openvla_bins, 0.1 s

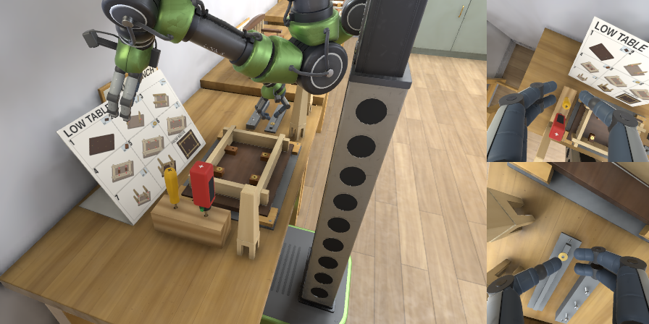R 108 -169 1193, 0 80 60, -98 13 -17, 16, tips 0 -17 130, 12 16 131, -12 15 130. L -235 -111 619, -36 75 56, 1 -59 80, 33, tips 0 26 145, 12 -25 146, -12 -25 146. Base. Camera 1413, 0 -79 -61

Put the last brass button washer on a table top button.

128 128 129 128 128 128 32 128 128 128 128 128 128 128 128 128 128 128 128 128 128 128 67 128 128 128 128 128 128 128 128 128 128 128 128
